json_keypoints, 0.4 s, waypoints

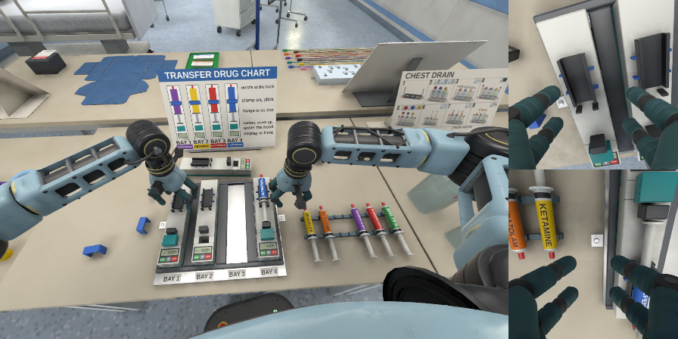R 379 -179 110, 1 1 -100, 18 98 1, 33, tips 19 -24 131, 19 25 131, -19 25 131, -19 -24 131. L 455 130 103, -6 3 -100, -41 -91 0, 64, tips 19 40 131, 19 -40 131, -19 -40 131, -19 40 131. Base. Camera 127 -18 611, 59 -14 -79, -24 -97 0
{"right": {"points": [377.8, -180.0, 229.9, 374.4, -205.3, 109.7, 383.8, -153.4, 110.1], "thumb": [18.5, -24.1, 131.1], "index": [18.6, 24.8, 131.2], "middle": [-18.6, 24.8, 130.9], "ring": [-18.6, -24.3, 131.4]}, "left": {"points": [462.0, 127.2, 222.4, 437.8, 91.9, 102.6, 472.6, 168.7, 102.6], "thumb": [18.5, 40.4, 130.8], "index": [18.6, -40.2, 131.3], "middle": [-18.6, -40.5, 131.2], "ring": [-18.6, 40.0, 130.9]}, "base": [0.0, 0.0, 0.000]}

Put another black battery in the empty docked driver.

{"right": {"points": [313.9, -239.2, 181.6, 309.0, -265.0, 61.6, 318.4, -213.0, 61.6], "thumb": [18.5, -23.5, 130.6], "index": [18.6, 24.7, 131.2], "middle": [-18.6, 24.8, 130.7], "ring": [-18.6, -24.1, 131.4]}, "left": {"points": [546.1, 231.0, 209.7, 502.6, 214.3, 91.3, 563.8, 273.3, 90.9], "thumb": [18.5, 40.8, 130.8], "index": [18.6, -41.0, 131.3], "middle": [-18.6, -40.3, 131.2], "ring": [-18.6, 40.5, 130.9]}, "base": [-0.1, 0.1, 0.000]}
